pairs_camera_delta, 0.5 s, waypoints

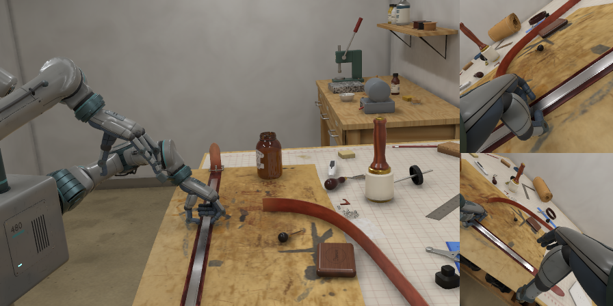R -206 31 1069, 7 96 28, 100 -8 0, 93, tips 15 -10 122, 21 103 119, 4 105 123, -13 105 119, -28 101 98. L -66 195 1378, 4 99 14, -100 3 9, 10, tips 18 -27 104, 17 -69 106, 6 -36 87, -8 -31 78, -18 -32 70. Camera 581, -8 -96 -28

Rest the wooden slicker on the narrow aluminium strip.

R: position x=-4 y=-48 z=-14 | L: position x=-4 y=-49 z=-14 grip=-1 thumb thumb_x=+0 thumb_y=-1 thumb_z=+1 index index_x=+0 index_y=+0 index_z=+0 middle middle_x=+0 middle_y=+0 middle_z=+0 ring ring_x=+0 ring_y=+0 ring_z=+0 little little_x=+0 little_y=+0 little_z=+1
